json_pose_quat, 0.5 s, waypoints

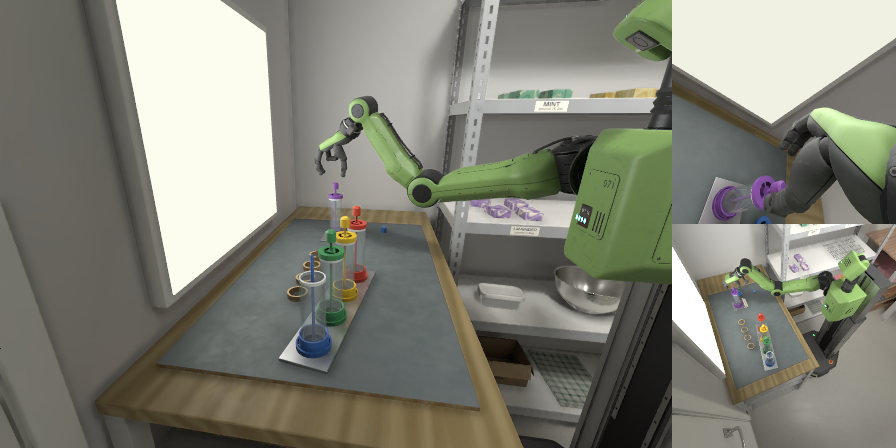R 655 -411 255, -2 -22 -97, 95 -30 5, 60, tips 15 9 124, 23 85 125, 6 85 125, -10 41 66. Base. Camera 492 568 412, 14 -94 -32, -99 -15 0
{"arm": {"position": [0.655, -0.411, 0.255], "rotation": [0.084, 0.802, 0.586, -0.074], "gripper": 0.060, "thumb": [0.015, 0.009, 0.124], "index": [0.023, 0.085, 0.125], "middle": [0.006, 0.085, 0.125], "ring": [-0.010, 0.041, 0.066]}, "base": [0.000, 0.000, 0.000]}

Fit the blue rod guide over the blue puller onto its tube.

{"arm": {"position": [0.618, -0.539, 0.143], "rotation": [0.070, 0.872, 0.469, -0.122], "gripper": 0.061}}
